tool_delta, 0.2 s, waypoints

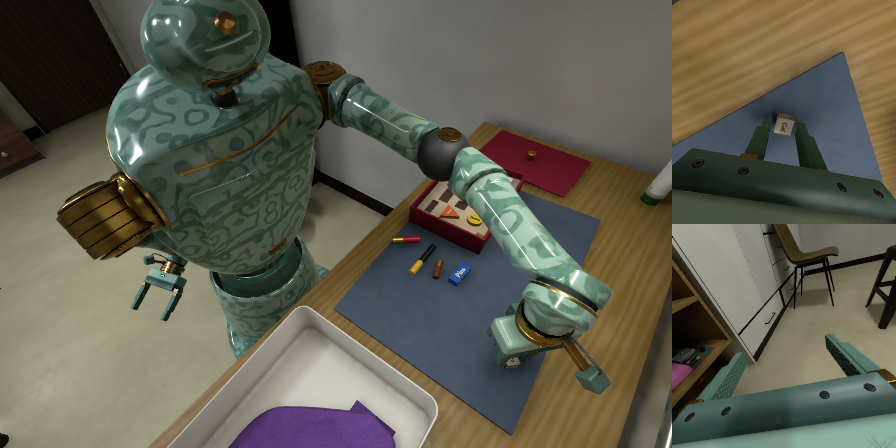R -639 870 470, -33 28 -90, -93 4 36, 110. L 249 598 209, 0 100 0, -99 0 -16, 34. Base. Camera 1367, -7 74 66, 100 9 0

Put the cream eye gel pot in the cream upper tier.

R500500500 L500500506 B500500500
